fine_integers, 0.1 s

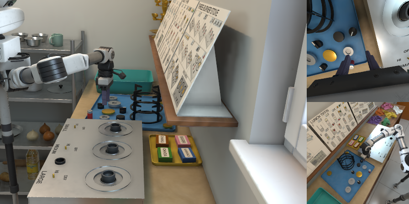R 629 64 130, 0 -1 -100, -14 -99 1, 46. Base. Camera 767 -1458 667, 5 94 -33, 100 -4 5
62924,6439,13049,31264,-2233,86,4561,0,0,0

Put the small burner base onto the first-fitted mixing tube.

62100,10557,9849,31313,-1414,89,4561,-4,-1,0
